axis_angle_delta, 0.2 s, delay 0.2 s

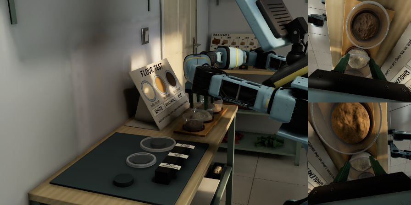R 569 -182 894, -2 14 -99, -100 -9 1, 58. L 561 -79 893, 2 -14 -99, 100 9 0, 58. Base. Camera -28 1339 1370, 48 -83 -28, -87 -50 -3

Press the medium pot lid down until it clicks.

right position: 0.0 0.0 0.2; rotation: -0.11 0.99 0.03 0.3; gripper: 5.8
left position: 0.0 0.0 -0.1; rotation: 0.93 0.35 0.09 0.2
base: 0.0 0.0 0.0
